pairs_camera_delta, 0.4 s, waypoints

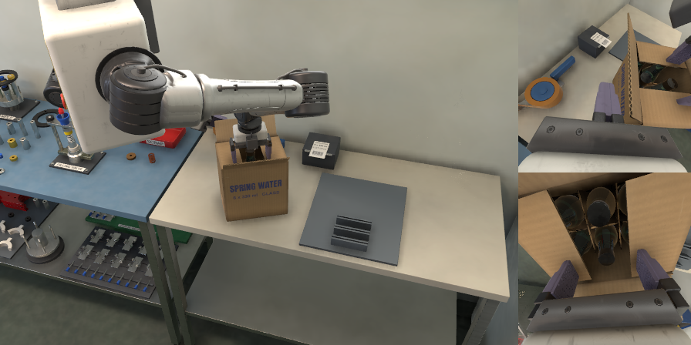R -24 -54 1497, 3 75 66, 99 -13 10, 93. L -122 -164 1604, 88 25 40, 16 64 -75, 0. Base. Camera 2039, -3 -75 -66

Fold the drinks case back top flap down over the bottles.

R: position x=-1 y=+2 z=+2 rotation rx=+0.0 ry=-0.1 rz=+0.1 grip=+1 | L: position x=+4 y=+14 z=-38 rotation rx=-1.2 ry=+0.1 rz=-0.1 grip=+1 | base forward=+0 left=+0 turn_left=+0.0
